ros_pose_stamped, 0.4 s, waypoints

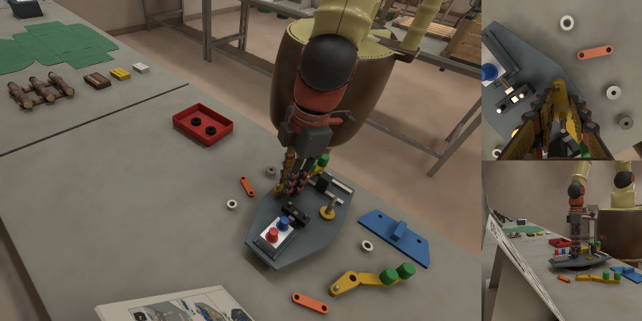R 507 139 77, 0 0 -100, -61 -79 0, 25. Base. Camera 888 255 504, -60 -39 -70, -61 79 8
pose: {position: {x: 0.5072, y: 0.1393, z: 0.0773}, orientation: {x: -0.947, y: 0.321, z: 0.000, w: 0.002}}
gripper: {position: 0.0248}
base: {forward: 0.0000, left: 0.0000, turn_left: 0.000}

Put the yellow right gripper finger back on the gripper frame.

pose: {position: {x: 0.5073, y: 0.1394, z: 0.0756}, orientation: {x: -0.947, y: 0.321, z: 0.000, w: 0.002}}
gripper: {position: 0.0380}
base: {forward: 0.0004, left: -0.0003, turn_left: 0.000}
